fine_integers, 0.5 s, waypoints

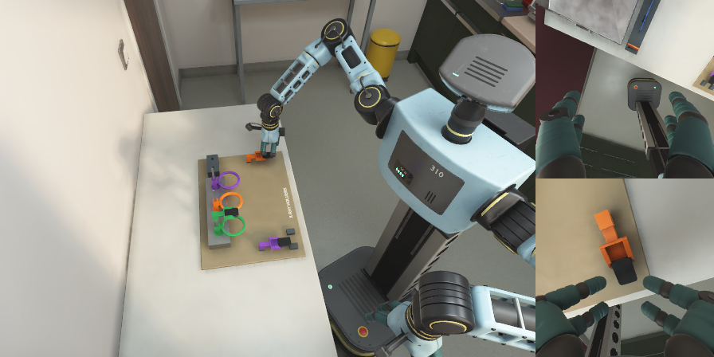R 248 -507 62, -3 1 -100, -67 -75 1, 40, tips 19 -28 112, 19 28 112, -19 28 112, -19 -28 112. L 442 265 356, 0 0 -100, 0 -100 0, 112, tips 19 66 131, 19 -66 131, -19 -66 131, -19 66 131. Base. Camera 741 283 1066, -32 -53 -78, -86 52 0
24759,-50741,6248,-29326,11196,448,3980,1859,-2791,11231,1857,2809,11232,-1857,2798,11244,-1857,-2795,11226,44151,26470,35579,31411,19,-36,11170,1858,6611,13104,1857,-6609,13104,-1857,-6609,13104,-1857,6614,13101,0,0,0

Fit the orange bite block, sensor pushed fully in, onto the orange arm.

28068,-51089,7024,-21597,22512,-187,4018,1859,-2740,11183,1857,2826,11228,-1857,2827,11253,-1857,-2748,11185,44188,26410,35574,31412,11,-32,11170,1858,6611,13104,1857,-6609,13104,-1857,-6609,13104,-1857,6614,13101,61,24,-1
